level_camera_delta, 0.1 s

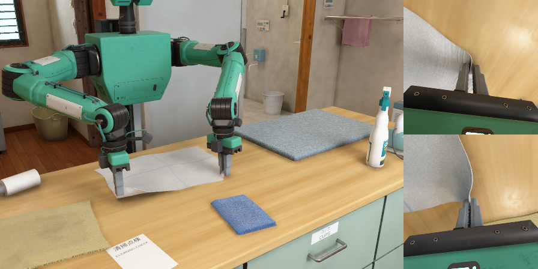R -233 501 936, 3 100 -7, 43 -7 -90, 2. L 74 528 1117, 5 100 -5, 70 -7 -71, 9. Camera 543, 0 34 94, 100 0 0

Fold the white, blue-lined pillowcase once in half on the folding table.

R500500500500500500503 L498505503503500503495
